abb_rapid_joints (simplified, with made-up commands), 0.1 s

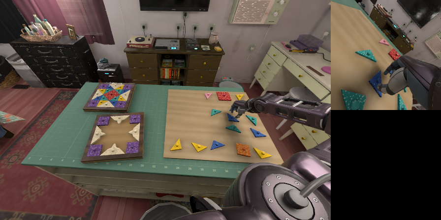R joints 83 102 -114 91 75 -24 23, 337 -567 897, 0 0 -100, 93 -38 0, 17, tips 12 19 104, 13 60 105, 5 37 62, -8 34 55, -18 33 50. Torso joints 701. Base. Head -28 48. Camera 114 -35 1422, 60 -31 -74, -47 -88 0
MoveAbsJ [82.9,101.5,-113.5,90.5,75.2,-24.1,23.2], v10, fine, tool0;
g_MoveTo 16.7;
Set_thumb [12.5,19.1,104.4];
Set_index [12.7,60.1,105.3];
Set_middle [5.0,36.7,62.0];
Set_ring [-7.9,33.6,55.0];
Set_little [-18.2,33.0,49.7];
Set_torso [701.0];
Set_base [0.0,0.0,0.0];
Set_head [-27.9,47.9];

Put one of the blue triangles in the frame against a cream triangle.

MoveAbsJ [82.4,100.8,-114.6,90.0,74.6,-22.7,24.3], v50, fine, tool0;
g_MoveTo 11.6;
Set_thumb [12.5,24.1,104.5];
Set_index [12.7,55.1,105.3];
Set_middle [4.9,36.9,62.3];
Set_ring [-7.9,33.6,54.6];
Set_little [-18.0,33.0,49.2];
Set_base [-0.1,-0.1,0.0];
